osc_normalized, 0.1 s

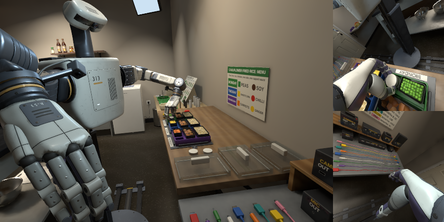R 440 -420 231, 0 0 -100, 98 -18 0, 96, tips 15 -12 123, 21 106 124, 4 106 125, -13 107 122, -28 104 102. L 229 440 55, -1 3 -100, 25 97 3, 33, tips 16 -21 124, 24 -70 125, 6 -68 125, -10 -43 56, -22 -41 51. Base. Camera 655 -561 400, -40 88 -27, 92 40 -7

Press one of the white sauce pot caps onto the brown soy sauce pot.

[0.000, 0.000, 0.000, 0.000, 0.000, 0.000, -1.00, 0.000, 0.000, 0.000, 0.000, 0.000, 0.000, 0.000, 0.000, 0.000, 0.000, 0.000, 0.000, 0.000, 0.000, 0.000, 0.000, 0.000, 0.002, 0.000, 0.000, 0.000, 0.61, -0.003, 0.041, 0.009, 0.005, -0.024, 0.005, 0.000, -0.022, 0.006, 0.000, 0.000, 0.000, 0.000, 0.000, 0.000, 0.000, 0.000, 0.000]
